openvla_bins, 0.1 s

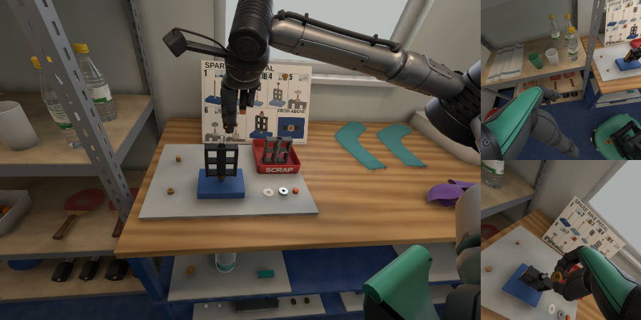R -24 -84 454, -7 78 62, -10 -62 78, 16, tips 14 31 125, 24 64 126, 6 60 125, -10 43 56, -22 42 51. L -468 7 66, 34 81 47, 35 36 -87, 96, tips 15 12 123, 21 -106 124, 4 -106 125, -13 -107 122, -28 -104 102. Base. Head -28 32. Camera 1287, 7 -77 -63

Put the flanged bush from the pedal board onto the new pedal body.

125 128 128 128 128 128 2 128 128 128 128 128 128 128 128 128 128 128 128 128 128 128 128 128 128 128 128 128 255 128 128 128 128 128 128 128 128 128 128 128 128 128 128 128 128 128 128 128 128
